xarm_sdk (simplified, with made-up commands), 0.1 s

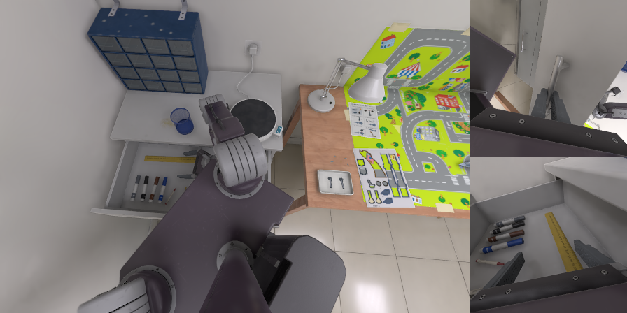R 376 -163 30, 77 40 -50, 46 -89 0, 110. L 159 59 47, 17 -82 -55, 30 -49 82, 12. Camera -25 -48 937, 22 -31 -92, -81 -58 0
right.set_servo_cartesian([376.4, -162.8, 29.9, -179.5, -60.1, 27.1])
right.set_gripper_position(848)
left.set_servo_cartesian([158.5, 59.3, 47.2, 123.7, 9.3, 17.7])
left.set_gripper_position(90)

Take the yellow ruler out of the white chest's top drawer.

right.set_servo_cartesian([378.5, -164.8, 27.4, -179.7, -59.9, 27.1])
right.set_gripper_position(850)
left.set_servo_cartesian([158.0, 60.7, 46.8, 124.0, 9.7, 17.5])
left.set_gripper_position(2)
